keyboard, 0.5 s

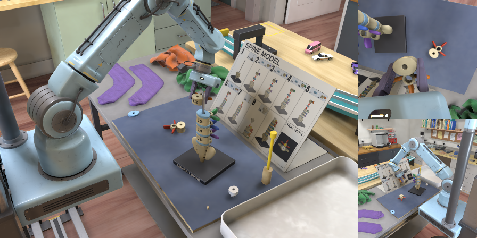R 36 691 1110, -30 86 -41, -81 0 59, 43. Base. Camera 871, -1 58 82, 100 2 0

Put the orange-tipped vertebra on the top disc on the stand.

> d18 r99 s66 e6 x9
